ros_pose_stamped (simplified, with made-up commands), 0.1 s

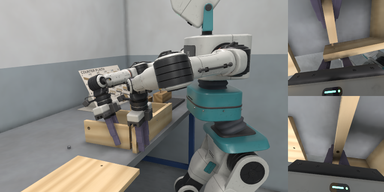R 455 79 27, -31 15 -94, -46 -89 1, 18. L 353 122 22, -8 -15 -99, -46 -87 17, 36. Base. Camera 387 1010 420, -4 -98 -21, -100 5 -3
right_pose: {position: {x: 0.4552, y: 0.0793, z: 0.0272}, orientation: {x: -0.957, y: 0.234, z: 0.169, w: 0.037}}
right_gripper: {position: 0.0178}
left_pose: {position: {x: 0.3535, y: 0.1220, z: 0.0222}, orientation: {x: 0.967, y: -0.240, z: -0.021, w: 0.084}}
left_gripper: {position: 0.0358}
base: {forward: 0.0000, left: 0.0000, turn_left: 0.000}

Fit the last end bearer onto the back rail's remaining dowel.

right_pose: {position: {x: 0.4545, y: 0.0800, z: 0.0272}, orientation: {x: -0.957, y: 0.235, z: 0.169, w: 0.037}}
right_gripper: {position: 0.0003}
left_pose: {position: {x: 0.3534, y: 0.1221, z: 0.0224}, orientation: {x: 0.967, y: -0.240, z: -0.020, w: 0.084}}
base: {forward: 0.0000, left: -0.0001, turn_left: 0.000}
